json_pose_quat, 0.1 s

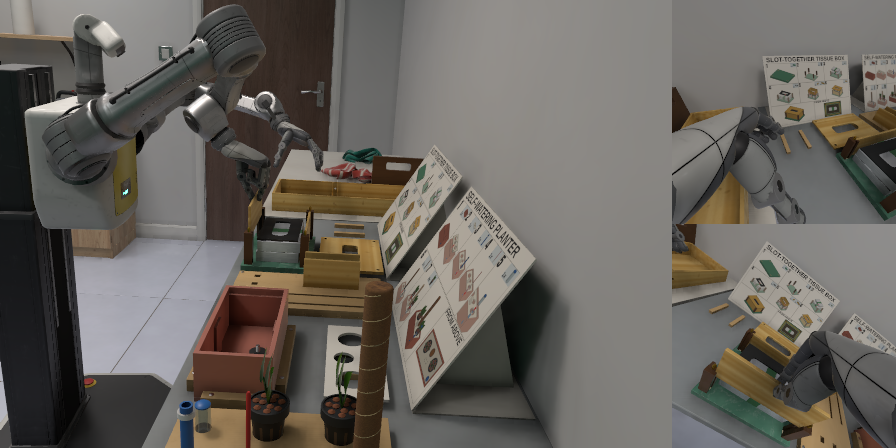R 442 -18 160, 8 1 -100, 99 -11 8, 0, tips 17 42 134, 18 57 136, 7 48 68, -11 46 60. L 553 301 176, -6 -58 -81, -99 12 -1, 104, tips 8 13 132, 25 -114 134, 7 -114 134, -11 -116 130. Base. Camera 492 -1413 539, 11 95 -30, 99 -9 5
{"right": {"position": [0.442, -0.018, 0.160], "rotation": [0.025, 0.744, 0.667, 0.034], "gripper": 0.000, "thumb": [0.017, 0.042, 0.134], "index": [0.018, 0.057, 0.136], "middle": [0.007, 0.048, 0.068], "ring": [-0.011, 0.046, 0.060]}, "left": {"position": [0.553, 0.301, 0.176], "rotation": [0.226, 0.633, -0.712, 0.204], "gripper": 0.104, "thumb": [0.008, 0.013, 0.132], "index": [0.025, -0.114, 0.134], "middle": [0.007, -0.114, 0.134], "ring": [-0.011, -0.116, 0.130]}, "base": [0.000, 0.000, 0.000]}

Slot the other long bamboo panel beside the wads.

{"right": {"position": [0.441, -0.017, 0.138], "thumb": [0.021, 0.071, 0.120], "index": [0.024, 0.027, 0.119]}, "left": {"thumb": [0.009, 0.013, 0.132], "middle": [0.007, -0.115, 0.134]}}
